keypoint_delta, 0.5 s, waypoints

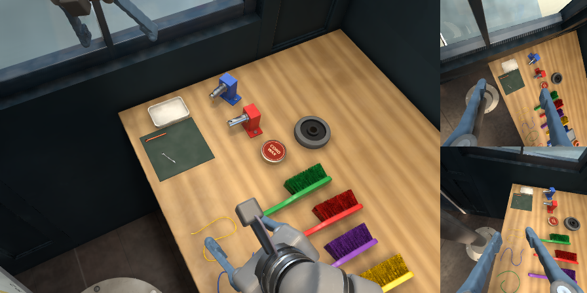R 30 557 168, -35 76 55, 72 -16 68, 56. L -184 489 530, 22 95 22, 98 -21 -7, 124. Camera 851, 2 86 50, 100 -2 0

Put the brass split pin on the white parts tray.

R497501500500500502499499503 L499504502500498499500500498
